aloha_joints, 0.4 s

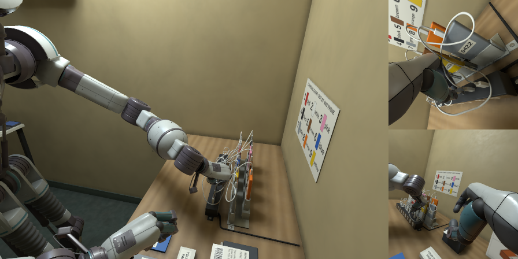R joints 36 89 -59 114 69 22 22, 583 -389 224, 49 52 -70, 76 15 64, 9, tips 24 37 133, 26 79 135, 8 54 93. L joints 70 8 -77 73 4 -92 55, 797 -35 88, 8 52 -85, -99 -2 -11, 0, tips 17 -43 154, 25 -65 155, 8 -55 84. Torso joints 541. Base. Camera 613 -796 718, 9 90 -44, 100 -9 2
[1.214, 0.138, -1.339, 1.277, 0.074, -1.608, 0.953, 0.00, 0.017, -0.043, 0.154, 0.025, -0.065, 0.155, 0.008, -0.055, 0.084, 0.635, 1.552, -1.038, 1.985, 1.211, 0.387, 0.378, 0.08, 0.024, 0.037, 0.133, 0.026, 0.079, 0.135, 0.008, 0.054, 0.093, 0.541, 0.000, 0.000, 0.000]

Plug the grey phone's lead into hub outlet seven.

[1.192, 0.205, -1.305, 1.351, 0.112, -1.511, 0.938, 0.00, 0.021, -0.052, 0.153, 0.026, -0.056, 0.153, 0.008, -0.055, 0.084, 0.635, 1.552, -1.038, 1.983, 1.207, 0.387, 0.382, 0.07, 0.024, 0.038, 0.133, 0.026, 0.079, 0.135, 0.008, 0.054, 0.093, 0.541, 0.000, 0.000, 0.000]
